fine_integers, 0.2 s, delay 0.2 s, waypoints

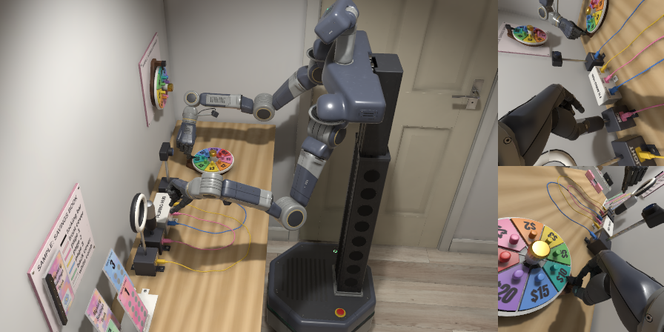R 614 -124 856, 15 1 -99, -3 100 0, 6, tips 15 32 124, 16 60 125, 6 45 63, -10 42 56, -22 42 51. L 580 346 993, 62 17 -77, -26 97 0, 8, tips 15 -30 124, 15 -63 126, 7 -44 74, -10 -40 66, -22 -40 59. Base. Camera 242 1578 2148, 5 -79 -62, -100 -7 1
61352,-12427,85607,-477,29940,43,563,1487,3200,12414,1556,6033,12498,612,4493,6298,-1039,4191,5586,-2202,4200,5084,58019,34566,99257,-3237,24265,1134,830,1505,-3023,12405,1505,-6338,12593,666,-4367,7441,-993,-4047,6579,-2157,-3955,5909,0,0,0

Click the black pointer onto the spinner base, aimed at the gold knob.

61194,-12453,86969,-480,30002,21,1709,1483,2209,12433,1457,6976,12516,610,4492,6498,-1039,4091,5786,-2128,4106,5130,58098,34577,99196,-3264,24213,1167,737,1457,-3077,12406,1479,-6320,12585,663,-4370,7454,-994,-4049,6594,-2130,-3945,5837,24,-46,0
